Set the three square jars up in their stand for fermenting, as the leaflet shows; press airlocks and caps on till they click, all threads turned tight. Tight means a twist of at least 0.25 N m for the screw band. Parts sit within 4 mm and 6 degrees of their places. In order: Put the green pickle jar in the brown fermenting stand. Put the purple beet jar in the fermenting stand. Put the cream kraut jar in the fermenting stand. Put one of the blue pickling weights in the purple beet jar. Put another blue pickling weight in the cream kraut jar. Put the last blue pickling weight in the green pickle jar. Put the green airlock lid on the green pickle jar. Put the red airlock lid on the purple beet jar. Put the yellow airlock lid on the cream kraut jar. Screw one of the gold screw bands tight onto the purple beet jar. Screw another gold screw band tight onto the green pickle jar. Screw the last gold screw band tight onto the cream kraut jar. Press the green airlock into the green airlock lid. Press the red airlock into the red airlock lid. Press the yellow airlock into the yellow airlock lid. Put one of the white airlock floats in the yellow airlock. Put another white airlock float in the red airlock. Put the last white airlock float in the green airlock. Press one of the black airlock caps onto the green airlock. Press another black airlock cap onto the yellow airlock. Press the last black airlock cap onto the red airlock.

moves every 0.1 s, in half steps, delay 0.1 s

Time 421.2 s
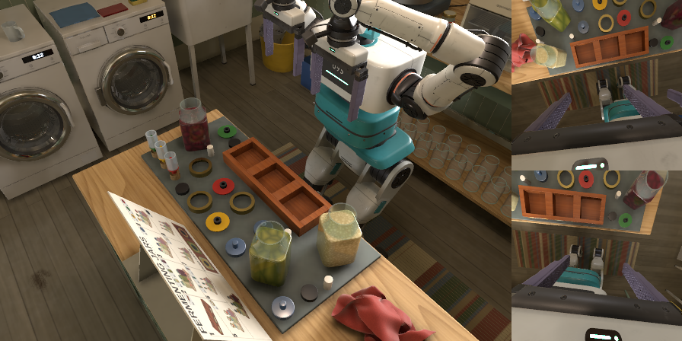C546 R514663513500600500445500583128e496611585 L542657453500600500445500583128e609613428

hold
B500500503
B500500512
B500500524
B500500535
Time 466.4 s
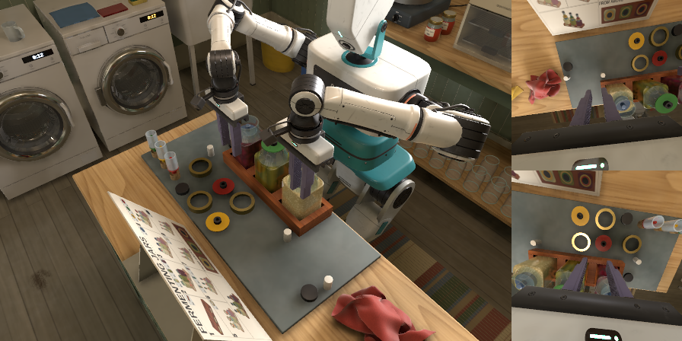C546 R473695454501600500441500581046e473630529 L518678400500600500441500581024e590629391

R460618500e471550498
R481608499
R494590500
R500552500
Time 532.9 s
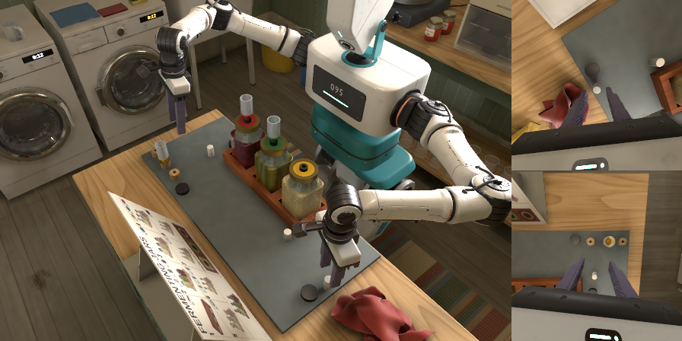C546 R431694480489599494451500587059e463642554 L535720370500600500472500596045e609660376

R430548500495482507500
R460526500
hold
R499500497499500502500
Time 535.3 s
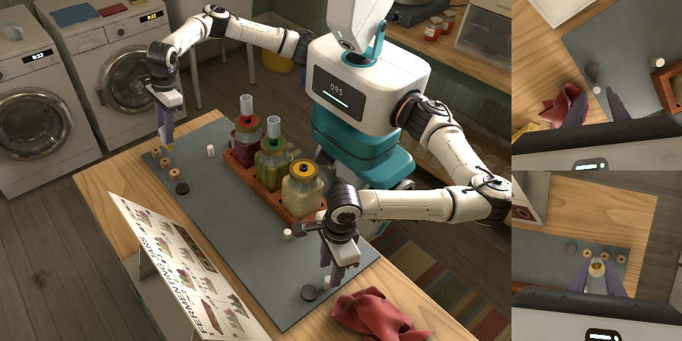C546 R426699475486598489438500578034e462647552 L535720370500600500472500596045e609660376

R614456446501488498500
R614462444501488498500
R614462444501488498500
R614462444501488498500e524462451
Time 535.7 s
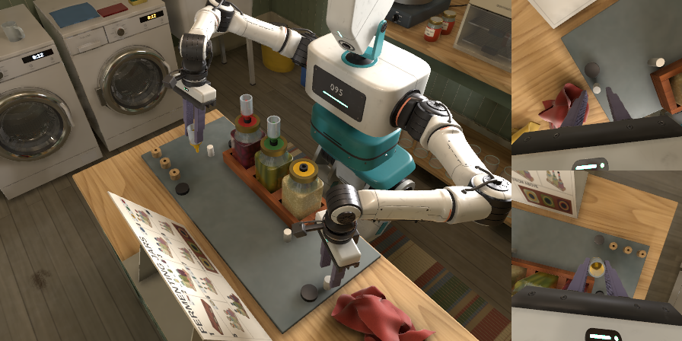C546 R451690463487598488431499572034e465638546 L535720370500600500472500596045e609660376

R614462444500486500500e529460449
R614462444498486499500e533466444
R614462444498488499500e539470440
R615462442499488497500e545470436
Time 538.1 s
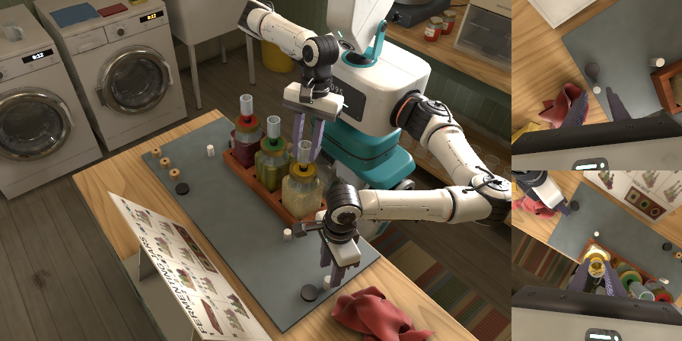C546 R522677428491598485414500551034e496624504 L535720370500600500472500596045e609660376

hold
L499506497
R501510498 L499528497
R501496498 L499548497
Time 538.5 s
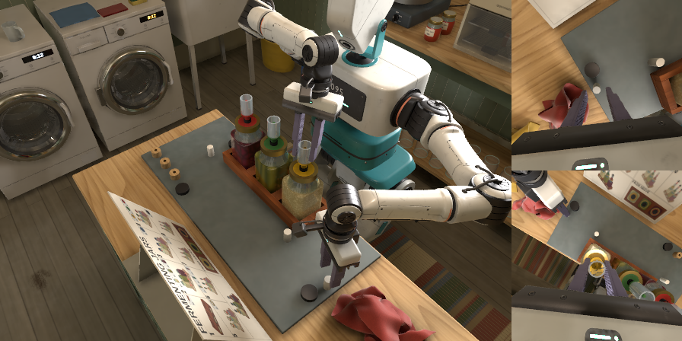C546 R522677428491598484414500551034e496623505 L535720370500600500472500596045e609660376

R500494500 L501536498
R500494500
hold
hold
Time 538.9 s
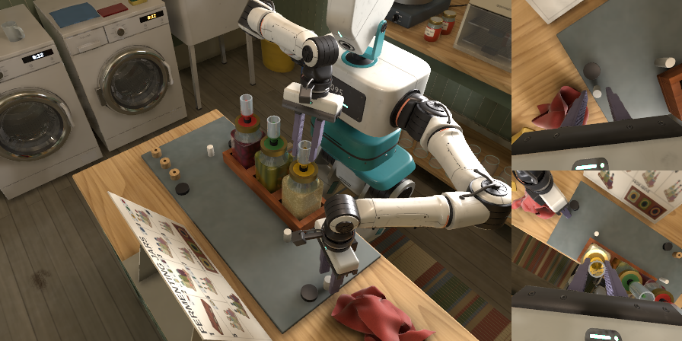C546 R522677428491598485414500551034e496623505 L535727369500600500472500596045e610663376

R500494500500500500514 L500500500500500500460
L500500500500500500460
L500500500500500500460
hold
L499500502500500500460
L500500500500500500480
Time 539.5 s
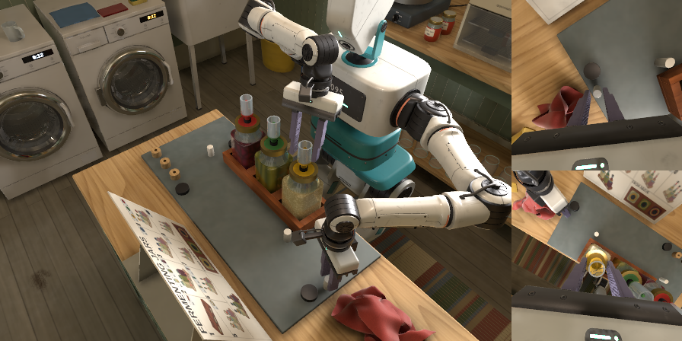C546 R522676428491598485414500551048e496623505 L535726369500600500472500596020e610663376

R500496500 L500494500
R500468500 L499464502
R499438502 L498428506e496470505
R489420513 L498400518e491458507
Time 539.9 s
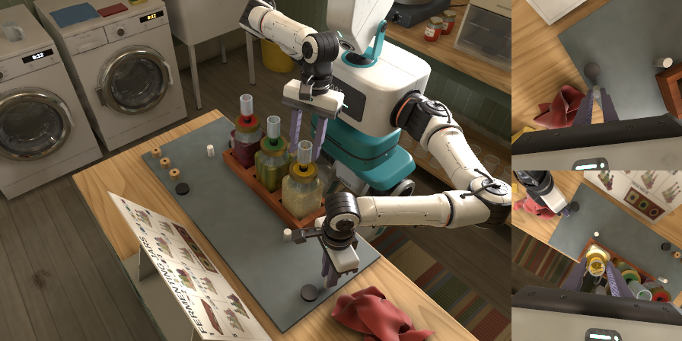C546 R522673428491598485414500551048e497622504 L535723370500600500472500596019e609662376

R473422528503500499500 L494386534e482456508
R442454553503502497500 L489390553e477454511
R417492574505502498497 L486398567
R404512586506502496500 L481404580
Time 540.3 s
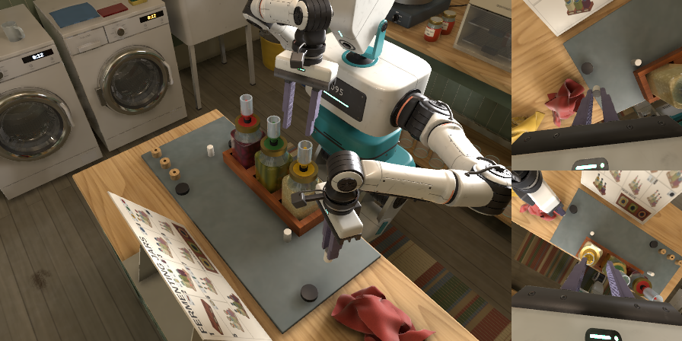C546 R516658434492599486414500551048e497618510 L534700377500600500472500596019e606652378

R406516589508502496500e430516581 L481410587
R406516589508502496500e441518581 L482416589e466436530
R406516589508502496500e450520580 L484416590e471424538
R406516589508502496500e463512584 L482414589e472422547
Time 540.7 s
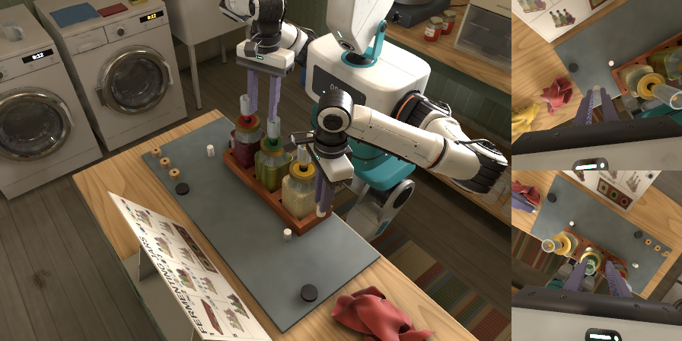C546 R495661453495599490415501552045e481622528 L530680395500600500472500596019e598640383

R406516589507504498500e470514581 L480416589e473420556
R406516587507504498500e471524573 L481418591e470426564
R404518588508502496500e473530567 L481424591e467442560
R404520586508502496500e477532562 L484452577e471462545
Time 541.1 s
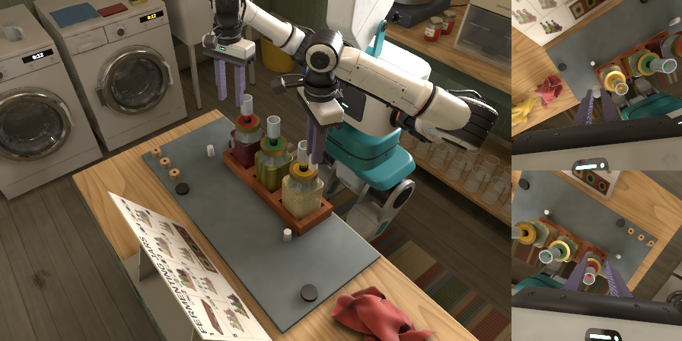C546 R474665473497600495416500554045e473626546 L526661416500600500472500596019e592623395

R410528582507502498500e479534556 L489480560
R435558561e480542550 L493496531
R459592536504500499500e480548544
R480614514e479550533 L500502500
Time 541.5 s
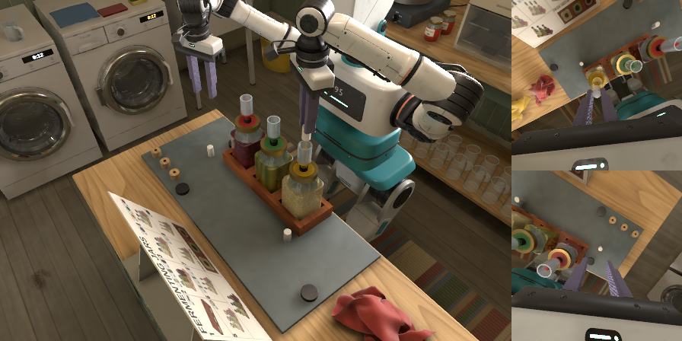C546 R456673490500600499417500555045e468634559 L523654429500600500472500596019e587617403

R495624502e481550527
R502630501e484550522
R500628500
R500612500
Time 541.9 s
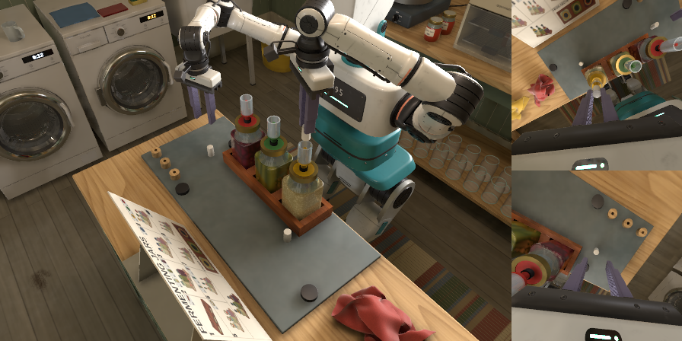C546 R453700492500600501416500555045e464646565 L523654429500600500472500596019e587617403

R500592500
R500552500
R501516498
hold
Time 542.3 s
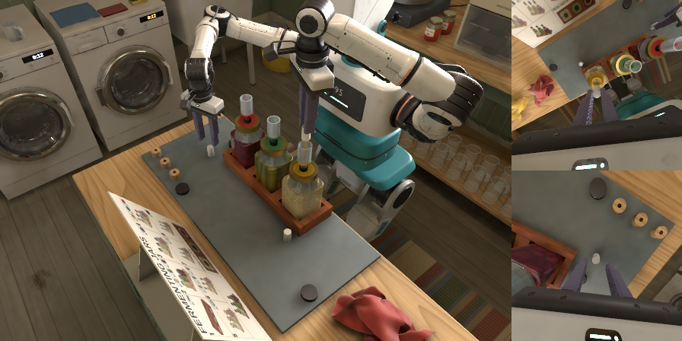C546 R453720492500600501417500555045e461654567 L523654429500600500472500596019e587617403

hold
L500518500
L500536500
L500538500
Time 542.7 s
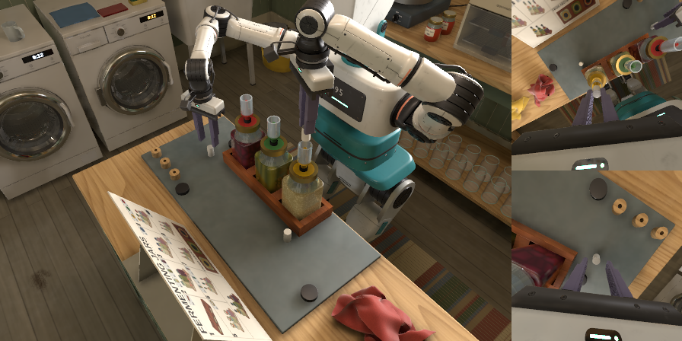C546 R453720492500600500417500555045e461654567 L523656429500600500472500596019e587617402

R500504500 L500534500
R502526501 L500536500
R502548501 L500538500
R502536501 L500526500
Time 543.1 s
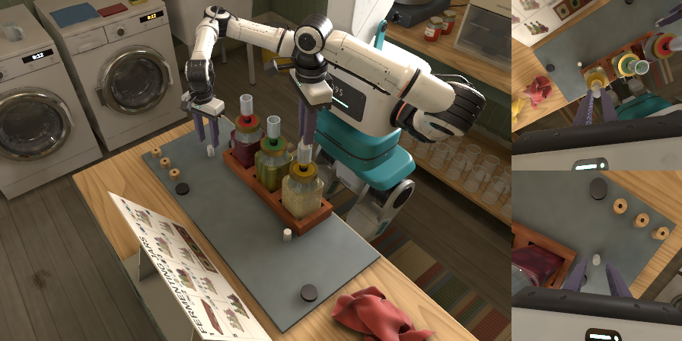C546 R453722492500600500417500555045e461655567 L523664429500600500472500596019e587620399

R502512501
hold
hold
hold
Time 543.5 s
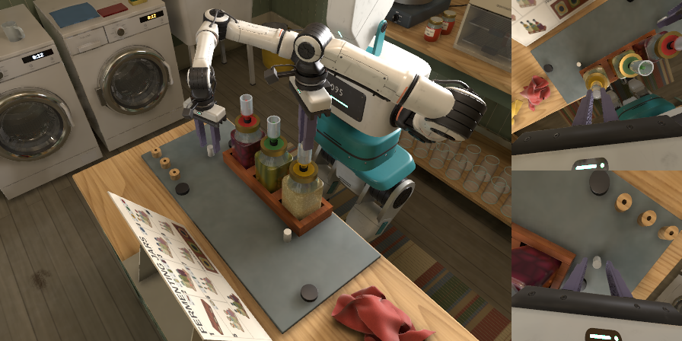C546 R454727492500600500417500555045e461656567 L523667429500600500472500596019e588622397

hold
R500500500500502500460 L500500500500500500510
R500500500500502500460
R500500500500500500460
hold
R500500500500500500468
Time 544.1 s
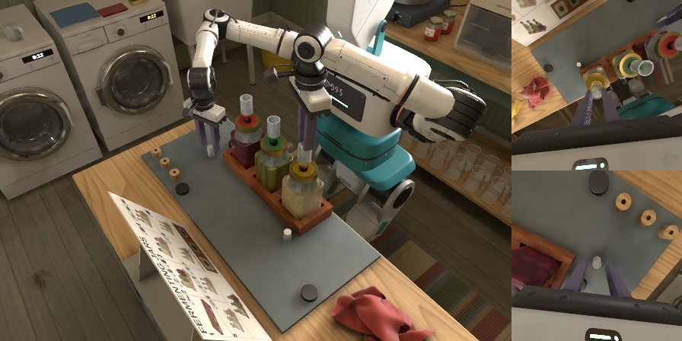C546 R454727492500600500417500556032e461656567 L523667429500600500472500596029e588622397

hold
R500478500 L496488492500498500500
R500440500 L490468479500496500500e498488512
R500404500 L477464453499490502500e491490512
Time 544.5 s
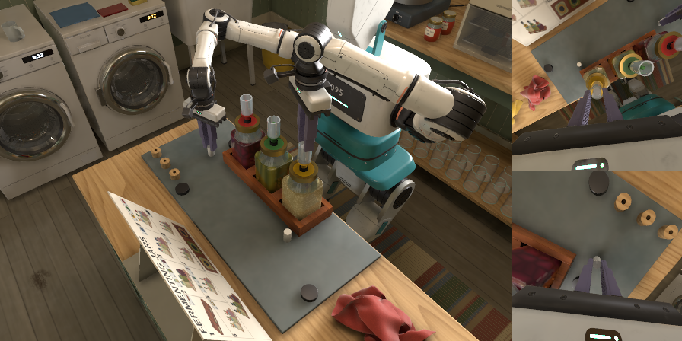C546 R454725492500600500417500556019e461656567 L523666428500600500471500596029e588622398

R500380500 L462480422499484502500e482504502
R501370498 L458516410500480500516e478518490
R505370498 L463556420498484499500e484528479
R517372494 L473586445498488499500e495536473
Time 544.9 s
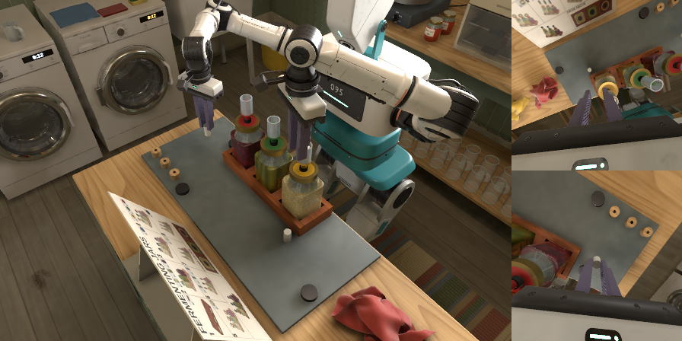C546 R453700492500600500417500556019e463647566 L516663414500600501461499592029e584622398

R532374488 L487606472e505540468
R550384480e532432465 L494616487499498502500e511542466
R568396472e541424464 L499620496e510542467
R583406466e552422464 L500620500e506542472
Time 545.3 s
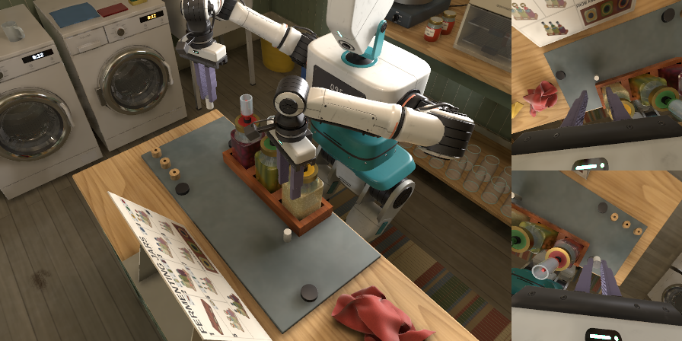C546 R462670489500600500417500556019e471629557 L512689406501600500456500590045e585633390

R594418464e553430460 L500618500e500542477
R592442465e542452462 L500608500
R577474469e526472471 L499594502
R551496478e513486483 L499566502
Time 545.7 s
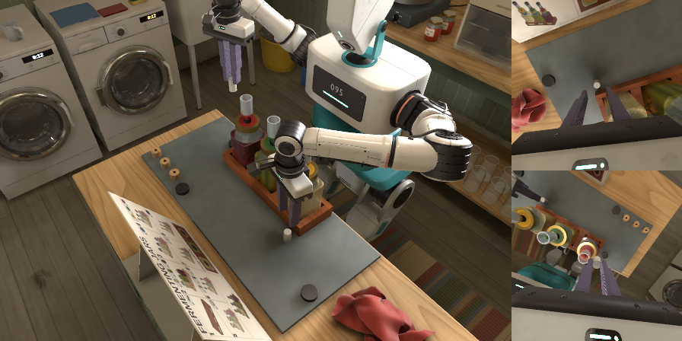C546 R480655482499600501417499556019e479619550 L512711405500600500456500590045e584640386

R521502490 L500528500
L500504500
R499500502
hold
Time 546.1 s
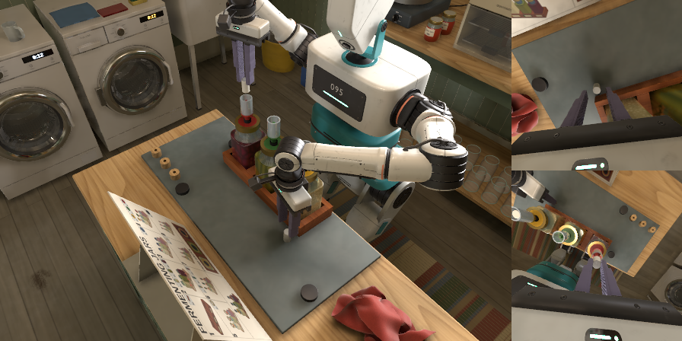C546 R487654479500600500417500556019e481617548 L512720406500600500456500590045e583643385

hold
R500518500
R498536499
R498540499 L500500500
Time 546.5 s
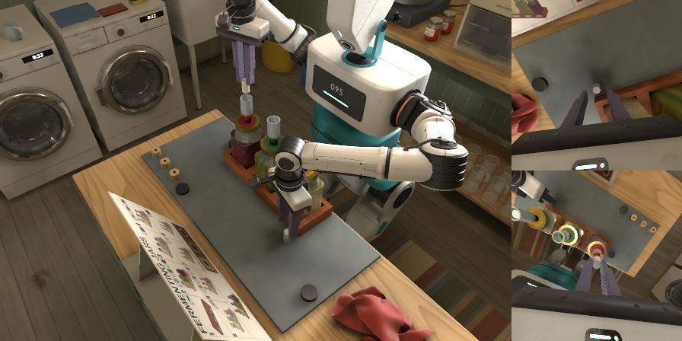C546 R487656479500600500417500556019e480617548 L512720406500600500456500590045e584643385

R498536499 L500504500
R500536500 L500526500
R500538500e491510512 L501546498
R500526500 L501536498
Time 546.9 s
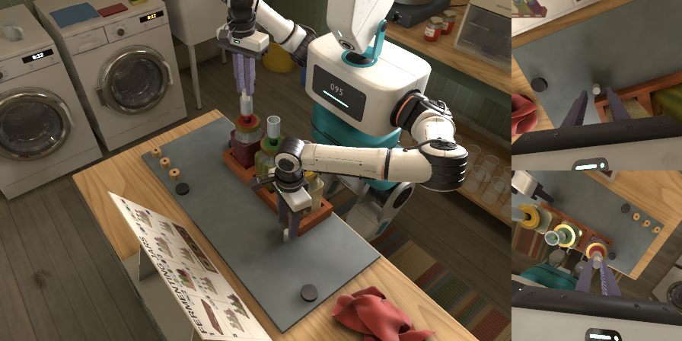C546 R486664479500600500417500556019e477620550 L512722406500600500456500590045e583644384

L500512500
hold
hold
R500500500500500500510 L500500500500500500460
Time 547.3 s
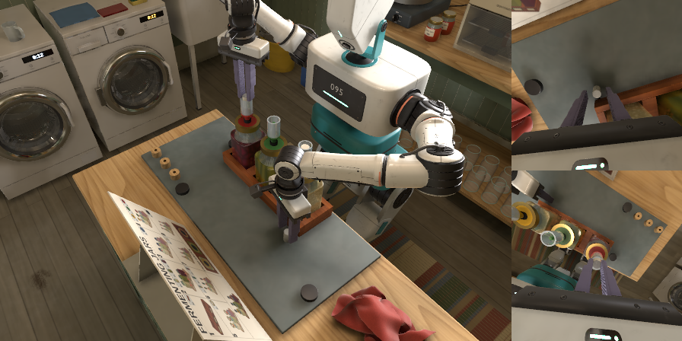C546 R486667479500600500417500556019e477621550 L512727405500600500456500590045e583646384

L500500500500500500460
L500500500500500500460
L500500500500500500461
hold
hold
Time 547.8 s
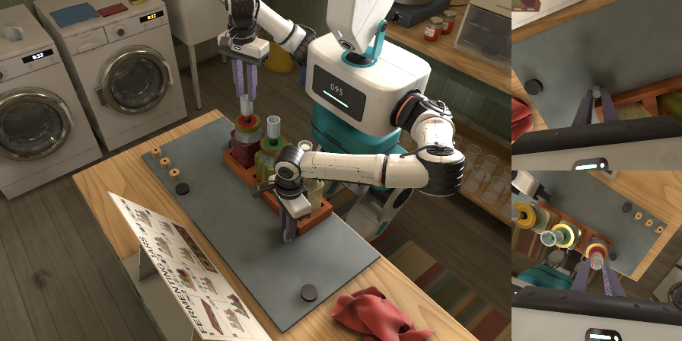C546 R486667479500600500417500556029e477621551 L512726405500600500456500590019e583646384

R498496499 L500494500
R489474496 L500464500
R474458488500500500530 L500428500
R446484472 L500398500
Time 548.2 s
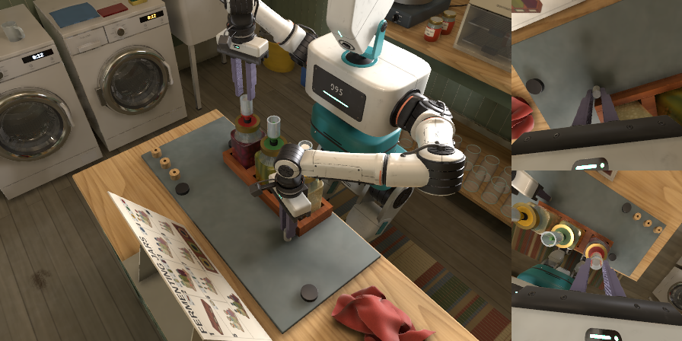C546 R485665479500600500417500556029e477621550 L512723405500600500456500590019e583645384

R417526459e486520463 L500384500e508454520
R404558454e480530463 L497380501e501450526
R404570454e476538461 L497380508e496454528
R406574453e477540458 L496382522e488454534
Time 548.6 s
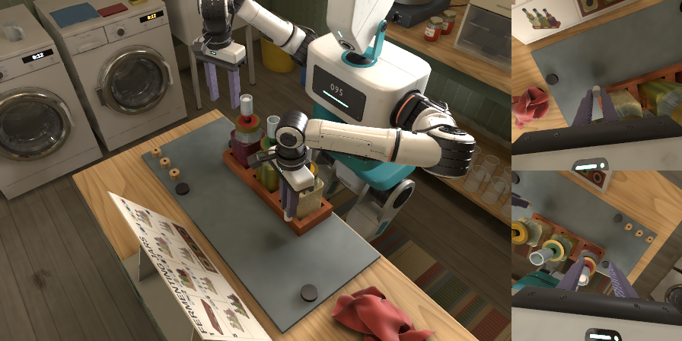C546 R470668471501600501417500556059e475624542 L512699405500600500456500590019e585636388

R408576454e480542455 L494388538e481454540
R410580456e484546451 L492402563e475454546
R411584457e487550448 L487416582e468456552
R422592463e487554453 L484432596e464460557
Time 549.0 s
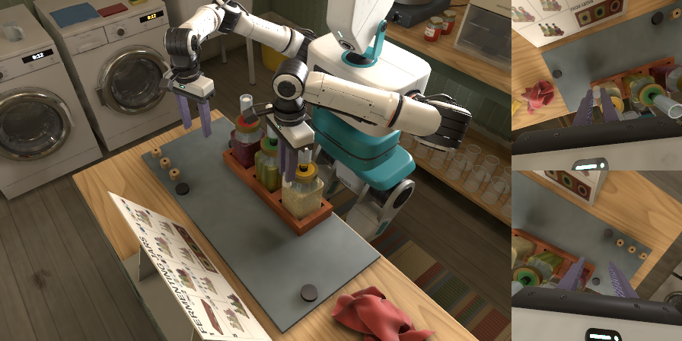C546 R450685461501600501417500556059e470634531 L511674414500600500456500590019e581625396

R434604470e486556463 L484446607e463464561
R453614476e485556477 L485452612e461468565
R469618485 L483456611e463470567
R484610490 L485462599e468476565
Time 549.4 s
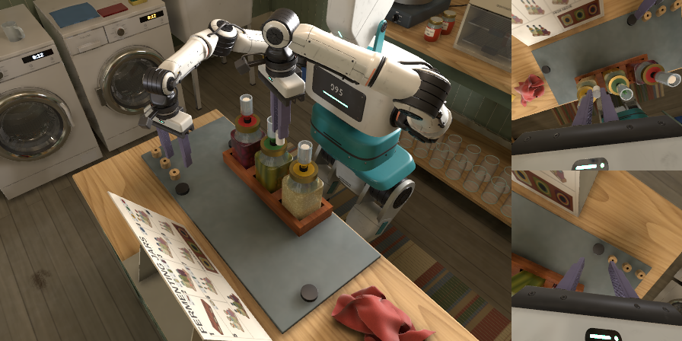C546 R436707455501600501417500556059e468646521 L507661437500600500456501590019e573617410

R495590496 L488468579
R501552498 L494482545
hold
hold
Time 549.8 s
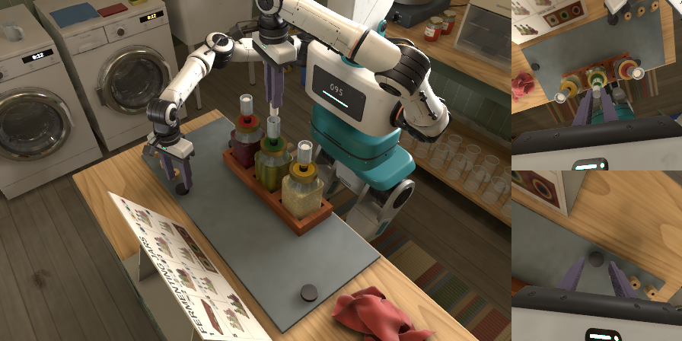C546 R433726454500600501417500556059e465655521 L505654454500600500456501590019e567613422

L499500497
hold
hold
R500500500
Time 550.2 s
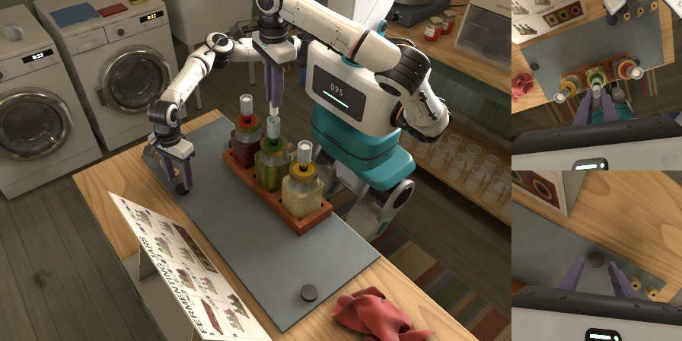C546 R434726453500600500417500556059e465655521 L505654454500600500456500590019e567613422

L500510500
L498528499
R500510500 L498538499
R500524500 L500534500
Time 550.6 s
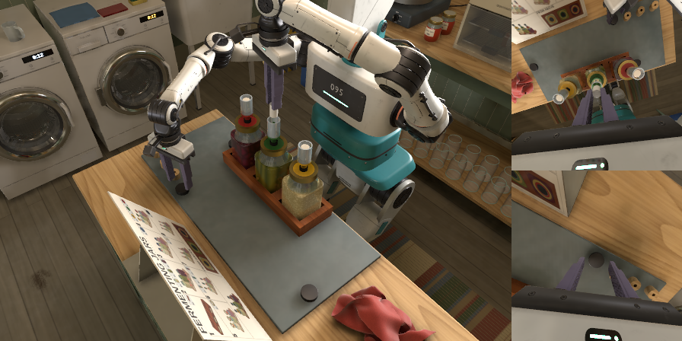C546 R434726453500600500417500556059e465655521 L505657454500600500456500590019e567614421

R502534501 L500534500
R502536501 L500540500
R500526500 L500534500
R500512500 L500516500
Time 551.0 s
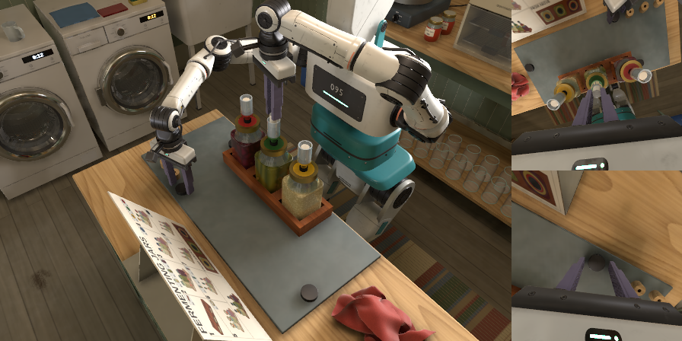C546 R434732453500600500417500556059e464657522 L505665454500600500456500590019e567616417

hold
hold
hold
R500500500500500500460 L500500500500500500510
R500500500500500500460
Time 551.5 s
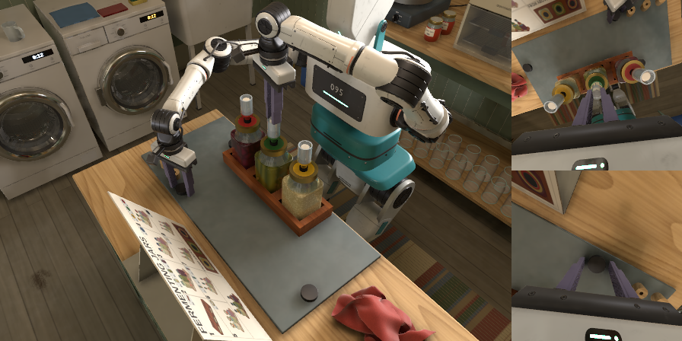C546 R434734453500600500417500556059e464658522 L505667454500600500456500590019e567617416

R500500500500500500460
R500500500500500500460
R500500500500500500490
R500500500500500500490
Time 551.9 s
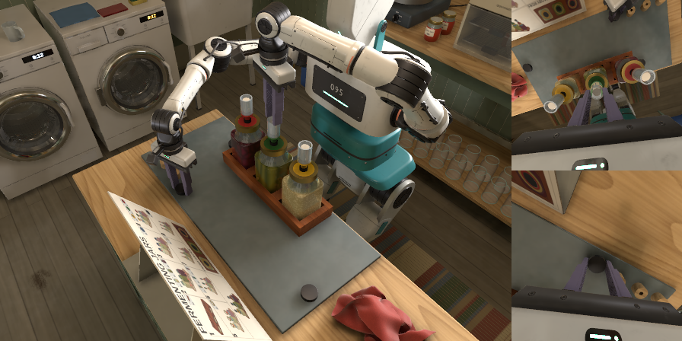C546 R434734453500600500417500556042e464658522 L505667454500600500456500590029e567617416

R500476500500500500490 L500484494e506492507
R500436500 L502458482
R508398501 L510458455500500500538
R522378499 L518488417
